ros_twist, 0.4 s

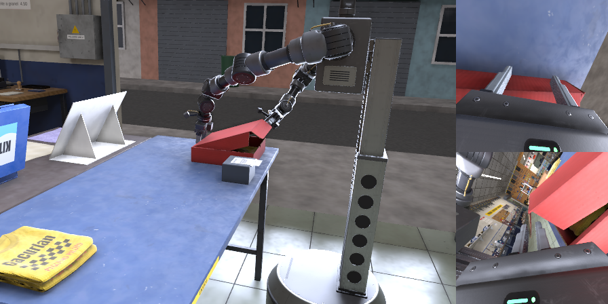R 365 -127 943, -3 100 -1, 69 1 -72, 16. L 669 -7 853, 20 -23 -95, 3 -97 24, 80. Base. Camera 11 1652 1331, 28 -92 -28, -95 -31 4

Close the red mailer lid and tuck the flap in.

right_twist: {linear: {x: -0.008, y: -0.010, z: 0.017}, angular: {x: -0.02, y: 0.55, z: 0.00}}
right_gripper: {position: 0.026}
left_twist: {linear: {x: 0.000, y: 0.000, z: 0.000}, angular: {x: 0.00, y: 0.00, z: 0.00}}
left_gripper: {position: 0.080}
cmd_vel: {linear: {x: 0.000, y: 0.000}, angular: {z: 0.000}}
